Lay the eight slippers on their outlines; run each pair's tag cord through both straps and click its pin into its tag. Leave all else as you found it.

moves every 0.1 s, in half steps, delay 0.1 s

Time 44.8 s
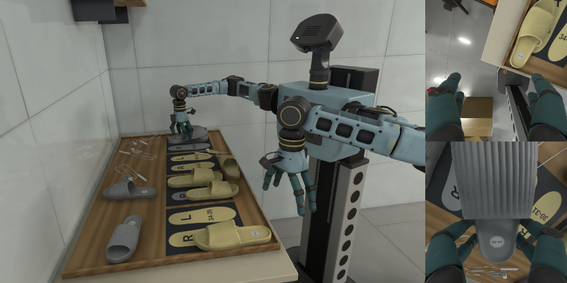C521 R456620579500600499564499423065t519461631i519542631m481539631r481464631e526566610 L546599406500600500451500587112t519566631i519434631m481434631r481566631e616560379

R471550633503576500500e496506499
R480586598501556501500
R489602557504532501500
R496594527
R502572510
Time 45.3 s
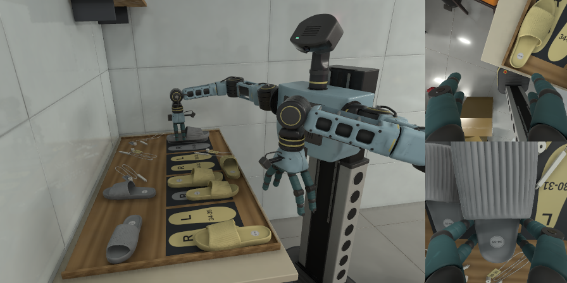C521 R450632604501600499519499402065t519461631i519542631m481539631r481464631e525567610 L546599406500600500451500587112t519566631i519434631m481434631r481566631e616560379

R504550504
R503526500
R503512500
hold
hold
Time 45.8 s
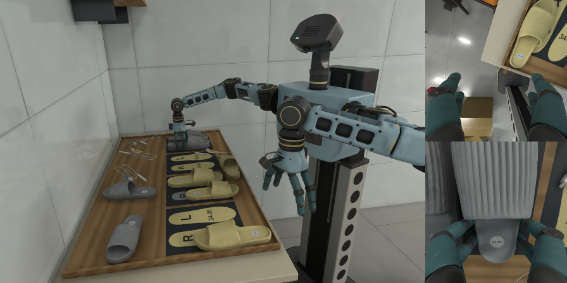C521 R449643605500600500517500401065t519461631i519542631m481539631r481464631e523568609 L546599406500600500451500587112t519566631i519434631m481434631r481566631e616560379

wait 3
R503496497
R504496496
hold
R503496497
hold
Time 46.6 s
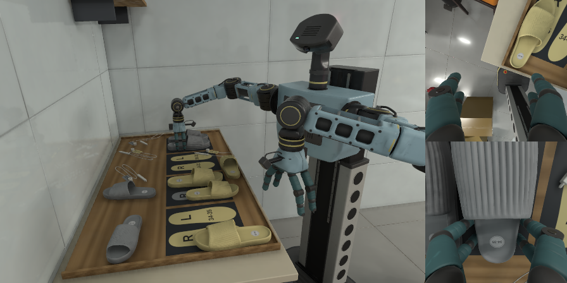C521 R450643605500600501517501401065t519461631i519542631m481539631r481464631e524568609 L546599406500600500451500587112t519566631i519434631m481434631r481566631e616560379

hold
Rt500507500i500489500m500489499r500510499
Rt500499500i500499500m500499500r500499500
Rt500498500i500502500m500502500r500498500
Rt500496500i500504500m500504500r500496500
Rt500493500i500508500m500507500r500491500
Rm500507500r500491500
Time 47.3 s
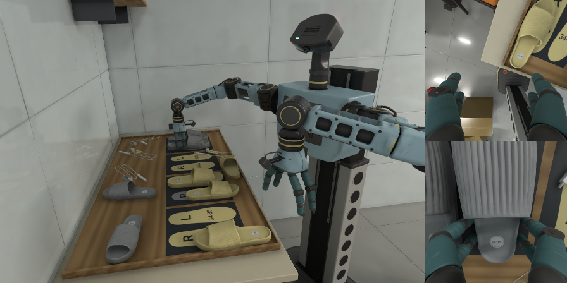C521 R449643605500600501517501401071t519457631i519545631m481542631r481460631e524568609 L546599406500600500451500587112t519566631i519434631m481434631r481566631e616560379

Rt500496500i500502500m500504500r500494500
Rt500499500i500498500
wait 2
R503470500 L483508506497506503500t500495500i500505500m500505500r500495500
R503438497 L461518515496512504500
R503396491 L430534526490520507500t500495500i500505500m500505500r500495500
